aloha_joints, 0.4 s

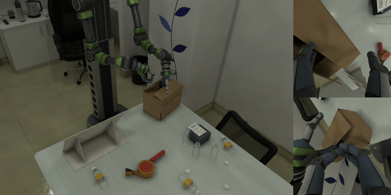R joints -7 2 102 -124 56 -56, 574 -30 1080, 29 43 -86, -54 -67 -52, 0, tips 0 -3 141, 12 1 145, -12 2 144. L joints -11 16 80 -152 50 -36, 652 51 1011, 18 -14 -97, 76 -61 23, 126, tips 0 75 146, 12 -75 146, -12 -74 147. Torso joints 822. Base. Camera 1638 -1124 2131, -56 55 -62, 69 72 2
[-0.197, 0.286, 1.391, -2.645, 0.869, -0.635, 1.00, 0.000, 0.075, 0.146, 0.012, -0.075, 0.146, -0.012, -0.074, 0.147, -0.120, 0.037, 1.775, -2.170, 0.983, -0.969, 0.00, 0.000, -0.003, 0.141, 0.012, 0.001, 0.145, -0.012, 0.002, 0.144, 0.822, 0.000, 0.000, 0.000]

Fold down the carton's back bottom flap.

[-0.194, 0.279, 1.384, -2.624, 0.850, -0.657, 1.00, 0.000, 0.075, 0.146, 0.012, -0.069, 0.148, -0.012, -0.074, 0.147, -0.114, 0.034, 1.797, -2.176, 1.001, -0.953, 0.00, 0.000, -0.002, 0.141, 0.012, 0.000, 0.145, -0.012, 0.001, 0.144, 0.822, 0.000, 0.000, 0.000]
